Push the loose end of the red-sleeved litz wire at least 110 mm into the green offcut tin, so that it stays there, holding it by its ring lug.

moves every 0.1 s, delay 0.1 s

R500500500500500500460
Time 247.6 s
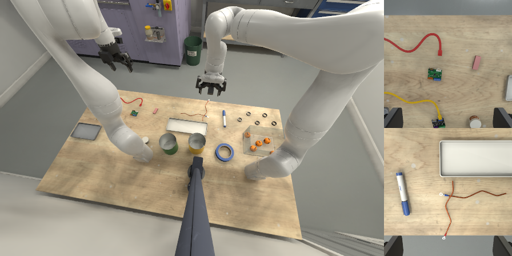C563 R523631367500600500401500516085e569529308 L408617395500600500599500485085e440525325

R501506507500501500460
R504515517500504500460
R507523527500506500460
R507527533500507500461
R507531535500507500500
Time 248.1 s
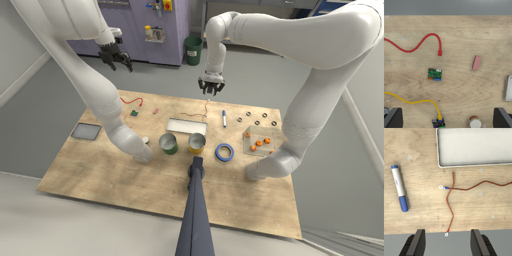C563 R525638376500600500402500522039e567531313 L408617395500600500599500485085e440525325

R508533534500507500500
R507532534501507501500
R507534533500508500500
R507535532500508500500e489521528
R506537530501507500500
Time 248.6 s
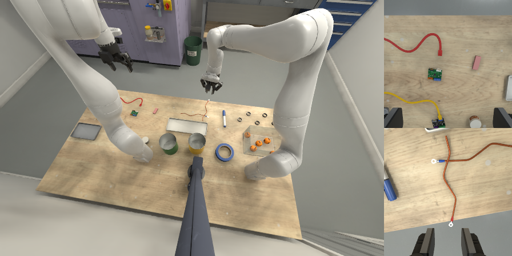C563 R529657395500600499407501536028e562541331 L408617395500600500599500485085e440525324

R505538527501507500500
R505540523501507501500
R505538517501507501500
R502532510501505500500
R500521504501503500500
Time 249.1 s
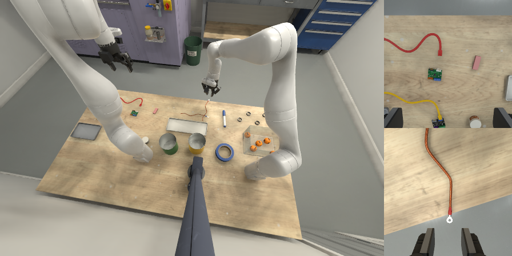C563 R532678407500600500412500548028e558554346 L408617395500600500599500485085e440525324

R500508501
hold
hold
R500500499
hold
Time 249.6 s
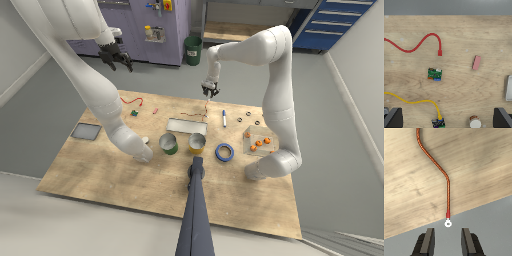C563 R532682408500600500413500550028e557557348 L408617395500600500599500485085e440525325

R500502500
R500512500
R500522500
R500526500
R499523501500501500500e493512507
R500518500e494510505
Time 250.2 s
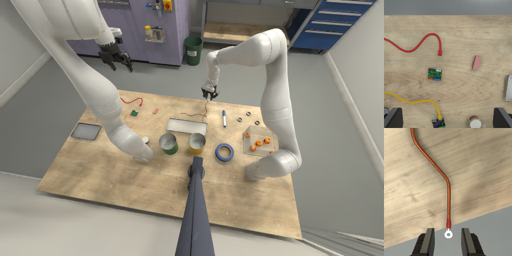C563 R532690408500600500413500549028e556561351 L408617395500600500599500485085e440525325

R500512500e497506504
R500505501
hold
R500501499500500500472
hold
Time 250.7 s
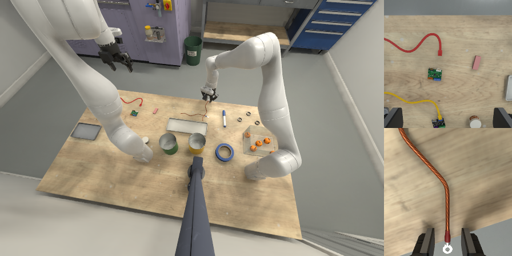C563 R532695408500600500414500550028e554564353 L408617395500600500599500485085e440525325

hold
hold
hold
R501501500
hold
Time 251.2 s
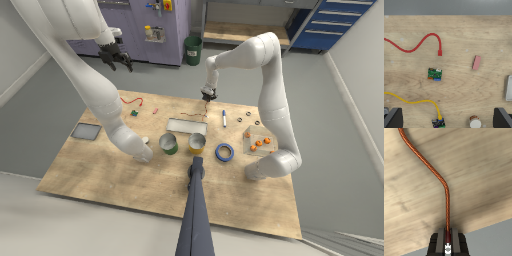C563 R531695408500600500413500550005e554564353 L408617395500600500599500485085e440525325

hold
R501494500
R501486500
R499473501
R499465500500499500500
R498456499502497502500
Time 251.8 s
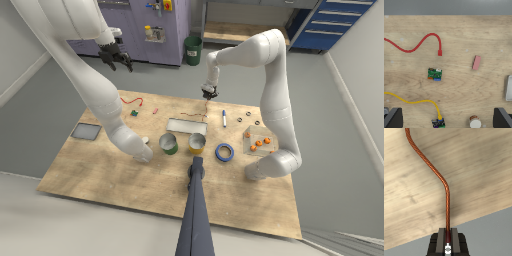C563 R532687408500600500413500550005e555561351 L408617395500600500599500485085e440525325

R495450497503495503500e512472476
R491447494505492505500e514469470
R487449489506489505500
R483452486507488506500
R479454482507488507500
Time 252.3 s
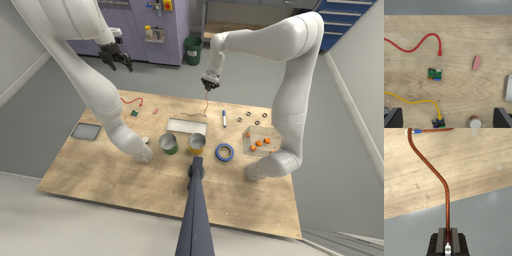C563 R527660404492599509407489536005e563545337 L408617395500600500599500485085e441525325

R475459478507488506500
R471463475507488506500
R466467472507488507500
R465471471507488507500
R464476469507488507500
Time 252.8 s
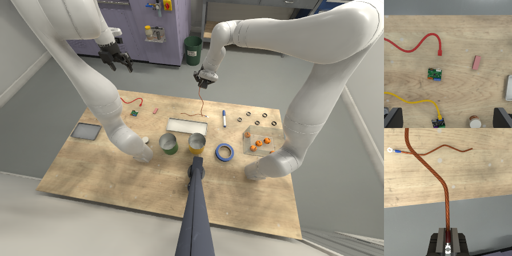C563 R511638391476595519404473511005e571532318 L408617395500600500599500485085e441525325

R462480467508488507500
R461482466508488507500
R460485465507489506500e502493478
R460488465507488507500e500495481
R460491465507488507500e501496485
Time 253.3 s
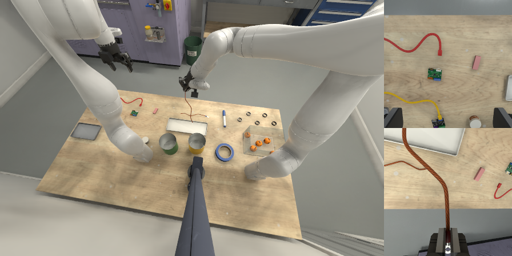C563 R489628372459588525409462485005e574527304 L408617395500600500599500485085e441525325

R460493465507488507500
R459495463508488507500
R459497464508488507500
R459498465507488507500
R459499464507488507500
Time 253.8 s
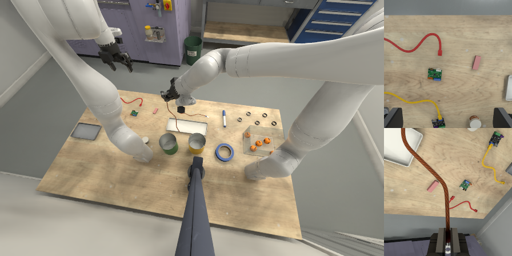C563 R464625351441577525422455456005e572526299 L408617395500600500599500485085e441525325

R461501465507489506500
R469502471506491505500
R478501481504493504500
R488501490502496503500
hold
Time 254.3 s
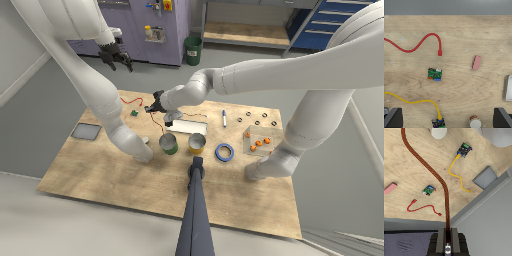C563 R449626337432569522434454441005e567527299 L408617395500600500599500485085e440525325

hold
hold
hold
hold
R500500501
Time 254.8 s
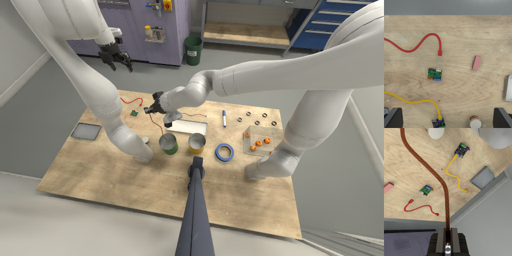C563 R449626337431569522434454441005e567527299 L408617395500600500599500485085e440525325

R500500502
hold
hold
hold
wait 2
R503511496
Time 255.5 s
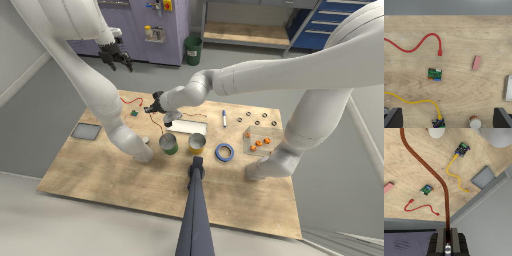C563 R449626338431569522434454441005e567527299 L408617395500600500599500485085e440525325

R507524493501500500500
R510536490501500501500
R511541490501501502500
R511545489
R510543490501500501500e472511507
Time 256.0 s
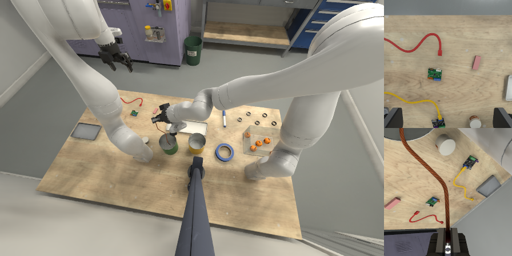C563 R453642333430568523435453440005e561529300 L408617395500600500599500485085e440525325

R509535492e476511510
R507527494e480510508
R504518496e485508505
R503514497e489506504
R501506498e495503502
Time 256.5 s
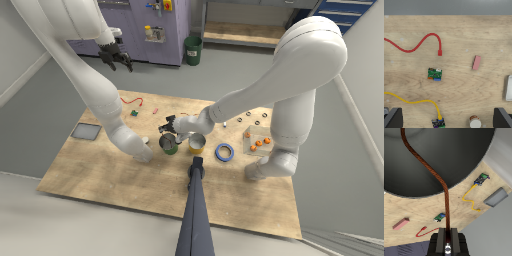C563 R457659330430567524435453440005e547534304 L408617395500600500599500485085e440525325

Re498501501
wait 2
R500500500
hold
R500500499
hold
R500500499
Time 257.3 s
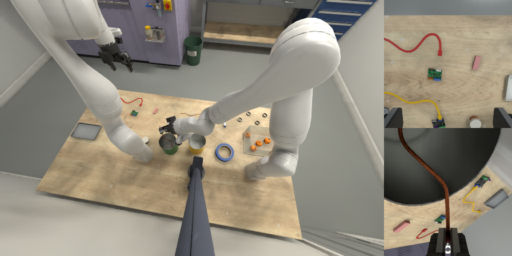C563 R457659329430567524435453440005e547535304 L408617395500600500599500485085e440525325

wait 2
R500500500500500500540
R500500500500500500540
R500500500500500500540
R500500500500500500534
hold
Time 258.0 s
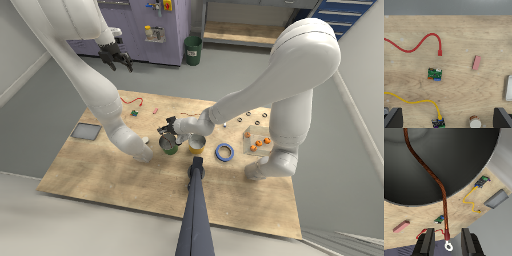C563 R457659329430567524435453440038e547535304 L408617395500600500599500485085e440525325

hold
R505495498
R514485495
R520473493
R524465492
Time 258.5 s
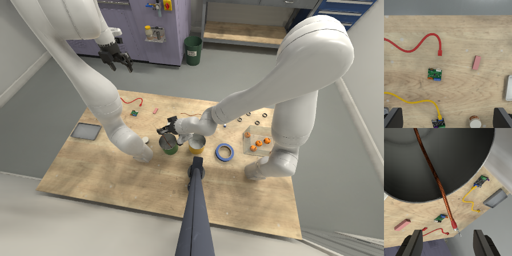C563 R460656328430567524435453440051e551532302 L408617395500600500599500485085e440525325

R523461493
R520460494
R513470496
R505486499
R501498500
